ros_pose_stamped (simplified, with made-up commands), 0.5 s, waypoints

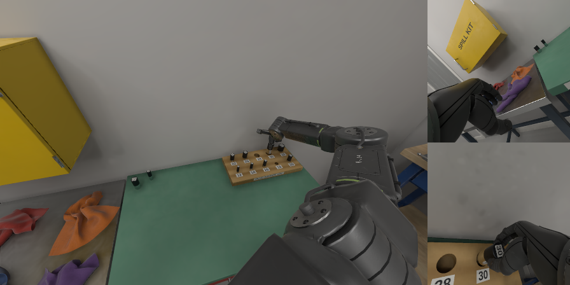R 417 -697 905, -1 0 -100, 45 -89 0, 23, tips 13 21 104, 20 57 105, 5 57 106, -8 36 47, -18 35 43. L 265 258 900, 50 0 -87, -87 0 -50, 39, tips 13 -14 105, 18 -66 105, 3 -65 105, -11 -65 102, -23 -67 92. Base. Head -40 40. Camera 117 -57 1463, 59 -49 -64, -64 -77 0
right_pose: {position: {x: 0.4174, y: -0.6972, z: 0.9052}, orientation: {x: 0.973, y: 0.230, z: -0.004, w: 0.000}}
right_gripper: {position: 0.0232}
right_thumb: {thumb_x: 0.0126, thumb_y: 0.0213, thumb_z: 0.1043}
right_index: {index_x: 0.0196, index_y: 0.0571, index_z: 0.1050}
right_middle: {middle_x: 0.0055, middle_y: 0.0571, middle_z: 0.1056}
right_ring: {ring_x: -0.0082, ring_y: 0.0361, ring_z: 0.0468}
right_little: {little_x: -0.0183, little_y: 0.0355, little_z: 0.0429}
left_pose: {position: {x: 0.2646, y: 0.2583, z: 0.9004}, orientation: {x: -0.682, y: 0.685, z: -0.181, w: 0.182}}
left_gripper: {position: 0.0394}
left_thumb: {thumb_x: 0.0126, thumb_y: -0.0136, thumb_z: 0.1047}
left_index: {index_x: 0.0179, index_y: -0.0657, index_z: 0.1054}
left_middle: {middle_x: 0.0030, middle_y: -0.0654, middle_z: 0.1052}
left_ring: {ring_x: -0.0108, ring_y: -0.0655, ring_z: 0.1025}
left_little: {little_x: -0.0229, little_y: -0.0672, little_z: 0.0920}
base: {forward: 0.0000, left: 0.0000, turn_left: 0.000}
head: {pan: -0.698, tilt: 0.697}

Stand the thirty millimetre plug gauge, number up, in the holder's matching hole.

right_pose: {position: {x: 0.4173, y: -0.6976, z: 0.8981}, orientation: {x: 0.973, y: 0.230, z: -0.004, w: 0.000}}
right_gripper: {position: 0.0082}
right_thumb: {thumb_x: 0.0142, thumb_y: 0.0381, thumb_z: 0.0993}
right_index: {index_x: 0.0190, index_y: 0.0479, index_z: 0.1024}
right_middle: {middle_x: 0.0052, middle_y: 0.0480, middle_z: 0.1025}
right_ring: {ring_x: -0.0084, ring_y: 0.0354, ring_z: 0.0473}
right_little: {little_x: -0.0180, little_y: 0.0355, little_z: 0.0430}
left_pose: {position: {x: 0.2644, y: 0.2584, z: 0.9004}, orientation: {x: -0.682, y: 0.685, z: -0.182, w: 0.182}}
left_gripper: {position: 0.0393}
left_thumb: {thumb_x: 0.0127, thumb_y: -0.0133, thumb_z: 0.1047}
left_index: {index_x: 0.0179, index_y: -0.0658, index_z: 0.1054}
left_middle: {middle_x: 0.0031, middle_y: -0.0657, middle_z: 0.1051}
left_little: {little_x: -0.0229, little_y: -0.0673, little_z: 0.0920}
base: {forward: 0.0000, left: 0.0001, turn_left: 0.000}
